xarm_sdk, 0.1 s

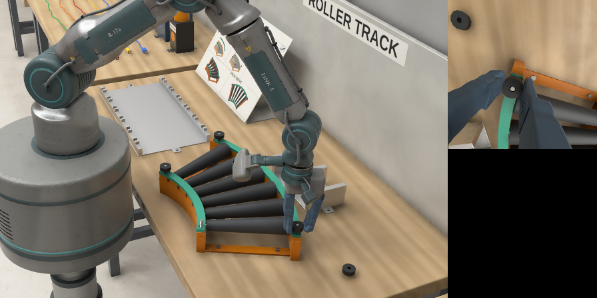R 333 -473 933, -1 0 -100, -76 65 1, 27. Base. Camera -534 -1235 1838, 56 65 -52, 77 -64 3
arm.set_servo_cartesian([332.7, -473.1, 933.2, 179.6, -0.3, -130.6])
arm.set_gripper_position(251)
base.move(0.0, 0.0, 0.0)

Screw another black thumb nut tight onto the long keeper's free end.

arm.set_servo_cartesian([338.3, -469.0, 933.7, 179.9, 0.1, -160.8])
arm.set_gripper_position(6)
base.move(-0.1, -0.1, 0.0)
